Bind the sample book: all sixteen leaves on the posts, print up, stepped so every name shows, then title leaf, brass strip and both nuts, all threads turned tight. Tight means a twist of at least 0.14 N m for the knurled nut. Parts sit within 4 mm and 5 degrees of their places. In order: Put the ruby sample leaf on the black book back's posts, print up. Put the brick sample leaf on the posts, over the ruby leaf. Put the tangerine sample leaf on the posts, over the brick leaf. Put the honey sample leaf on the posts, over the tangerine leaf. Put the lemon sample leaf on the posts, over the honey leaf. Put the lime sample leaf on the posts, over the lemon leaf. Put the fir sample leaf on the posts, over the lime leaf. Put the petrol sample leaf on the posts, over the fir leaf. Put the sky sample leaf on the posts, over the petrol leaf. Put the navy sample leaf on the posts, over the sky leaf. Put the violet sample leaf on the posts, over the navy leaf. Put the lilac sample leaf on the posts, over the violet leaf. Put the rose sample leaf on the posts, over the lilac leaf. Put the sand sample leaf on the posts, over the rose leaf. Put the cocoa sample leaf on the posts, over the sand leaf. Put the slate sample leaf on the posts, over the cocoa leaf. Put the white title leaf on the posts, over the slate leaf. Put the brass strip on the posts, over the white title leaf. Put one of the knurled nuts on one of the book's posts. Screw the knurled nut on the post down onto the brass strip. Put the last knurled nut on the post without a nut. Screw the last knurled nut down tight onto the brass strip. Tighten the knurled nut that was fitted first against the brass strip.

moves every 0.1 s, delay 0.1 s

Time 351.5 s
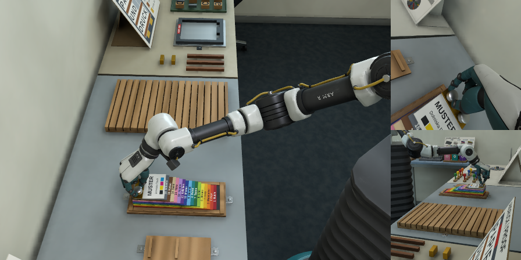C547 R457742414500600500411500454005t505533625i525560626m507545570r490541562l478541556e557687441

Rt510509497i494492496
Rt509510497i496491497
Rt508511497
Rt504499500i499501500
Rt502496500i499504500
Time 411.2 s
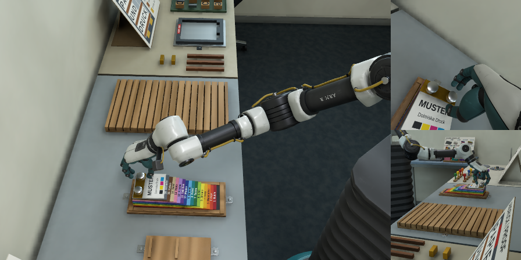C547 R458740426500600500401500513039t515520624i524573625m506574625r490540566l478540559e561690443

R501492500500484500500
R501494500500484500500
R501496499500484500500
R501497499500483500500
R501497499500484500500
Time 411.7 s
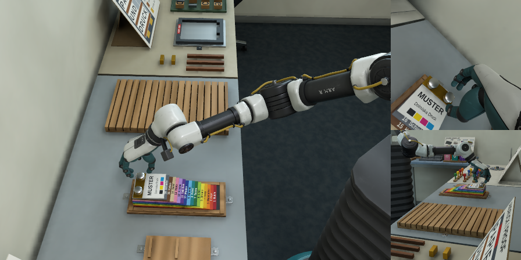C547 R458737426500600500401500484039t515520624i524573625m506574625r490540566l479539559e561685450

R501497500500486500500
R501498499500489500500
R501498499500494500500
hold
hold
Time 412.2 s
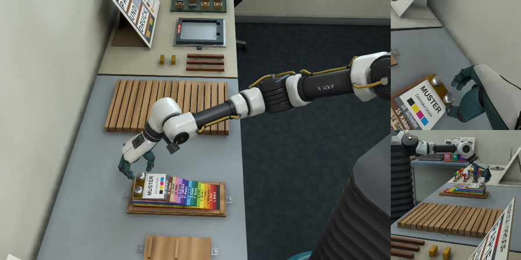C547 R458737426500600500407500463039t515520624i524573625m506574625r490540566l479539559e559682452

R502501500
R502504500t501507499i499497500m500496499r500500499l500500499
R501508500t500503500i500497500m500497500r500500501l500500501
R501510500t501508499i499496500m500496499r500500499l500500499
R501509500t500498500i500501500m500501500r500500501l500500501
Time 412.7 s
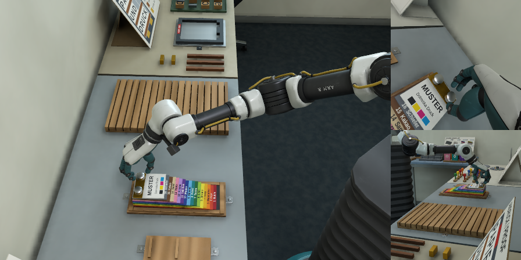C547 R458740427500600500407500463032t515524624i524571625m506571625r490540566l479539560e559683451

R501506499t500507499i500497500m500496499r500500499l500500499
Rt500497501i500501500m500501501r500500501l500500501
Rt500497501
R501498500
hold
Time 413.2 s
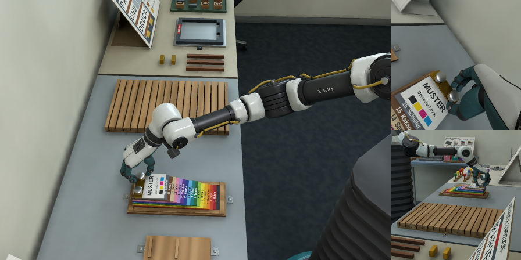C547 R458742427500600500407500463031t515524624i523571625m506571625r490540566l478539560e559684449

hold
Rt500505500i500496500m500495500
hold
Rt500505500i500496500m500494500
Rt500504500i500496500m500494500
Rt500504500i500496500m500494500
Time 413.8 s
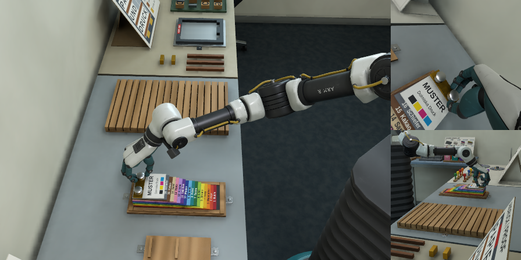C547 R458742427500600500407500463023t515528624i523567625m506565626r490540567l478539560e559684449

Rt500499500i500496500m500494500
Ri500496500m500500499
Rt500502499i500501500m500497499
Rt501513497i500497499m500493497r500500498l501500498
Rt501520494i499493497m500490496r500500497l501500497
Rt501515496i499494498r500500497
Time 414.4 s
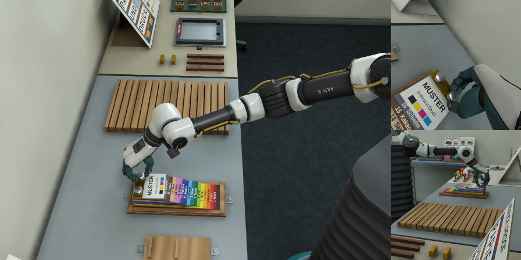C547 R458743427500600500407500463017t515530624i524563625m506562626r490540565l479539559e559684449

Rt501517495i499493498m499490496r500500497l501500497
Rt502518495m499489496r500500497
Ri499493498r500500497l500500498
Rr500500497l500500498
Rl500500498
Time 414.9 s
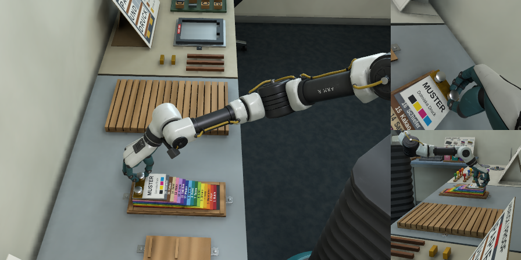C547 R458743427500600500407500463016t515530624i524562625m506561626r490540561l479539555e559684449

Rr500501497l500501498
hold
R501498499500504500500
R501497499500507500500r500501498l500501498
R501497499500509500500
R501498499500510501500t503521493i499492497m499488494r499501499l500501499
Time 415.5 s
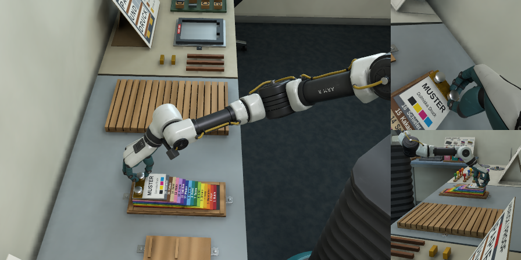C547 R458742427500600500405500468016t514530624i524562625m506561626r490541557l479540552e560685449

R501498499500510501500t504523492i499491497m499487494r499502499
R501497499500510500500t505526491i498490497m499486493l500501500
R501497500500510500500t507525490i498491497
R501497500500510500500
R501497500501508500500
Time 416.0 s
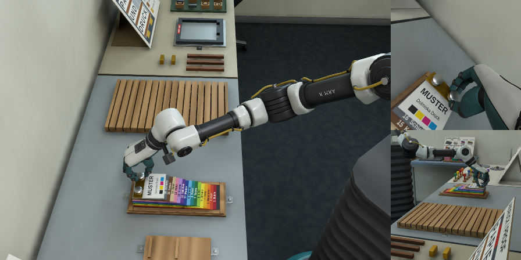C547 R458743427500600500401500484015t512530624i524561625m505561626r490543556l478542551e561687447

R501497500501505500500
R501497500500504500500
R501497500500504500500t509525491m500484493
R501497500500504500500
R501497500500504500500
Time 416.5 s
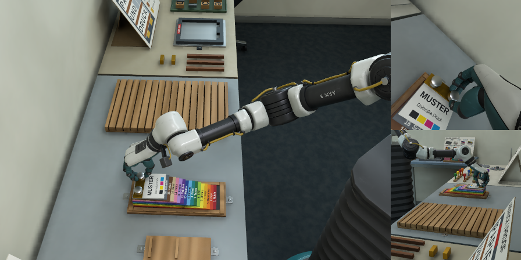C547 R458743426500600500400500494016t512530624i524561625m506562626r490543556l478542551e561688446

R501498500500504500500
R501498500500504500500
R501497500500504500500t509526490m499484492
R502498500500503500500
R501498500500499500500
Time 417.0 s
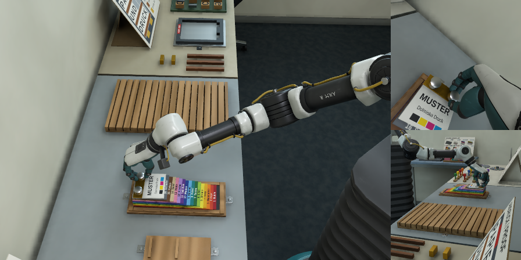C547 R458743426500600500400500500015t513530624i524560624m506562626r490543556l478542551e561689445

hold
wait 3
Rt504513497i499496499m500492497
Rt499500500i500500501m500499500
Rt500498500i500502500m500502500
Rt500497500i500504500m500504500
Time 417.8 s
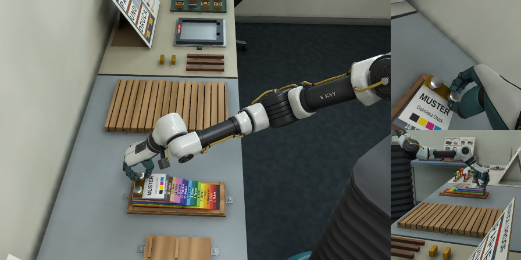C547 R458742426500600500400500498018t513529624i524561625m506563626r490543556l478542551e561689445

Rt501491499i500511499m500511499r500499502l500499501
Rt501491500i500513500r501497503l501498505
Rt501494500i500508501r500498506l500499503
Rt501499500i500502501m500502500r500499504l501499505
Rl501499504
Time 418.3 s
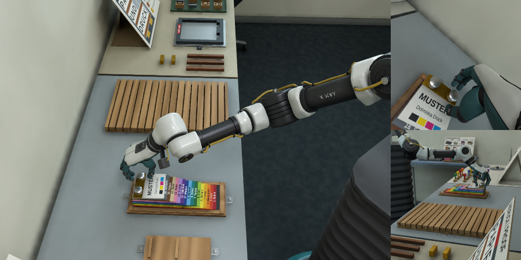C547 R458742427500600500400500499039t515519624i524574625m506574625r490540560l478541555e561689445

Rt500501500r500500502
R502496499500499500500r500500502l500499502
R502491499500498500500r500500502
R501487500500495500500r500500502l500500501
R501486500500489500500m500499500r500500502
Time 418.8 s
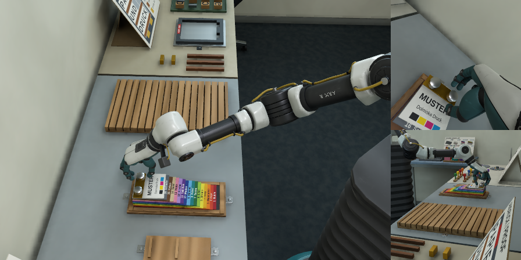C547 R458741426500600500400500497038t515520624i524573626m506574625r490540564l478539559e561688446

R501488500500484500500r500500502
R501491499500482500500
R501494499500483500500
R501496499500485500500
R501498499499490500500
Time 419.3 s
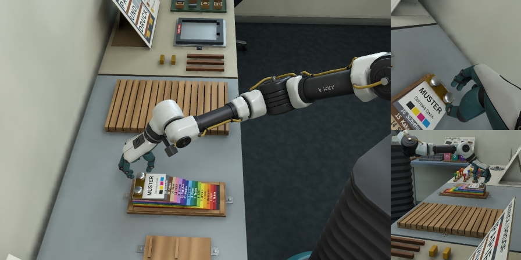C547 R458737427500600501405500469037t515520624i524573626m506573625r490540566l478539559e560683451

R501498499499495500500
hold
hold
hold
R503487499502500497500
R505475497503500493500
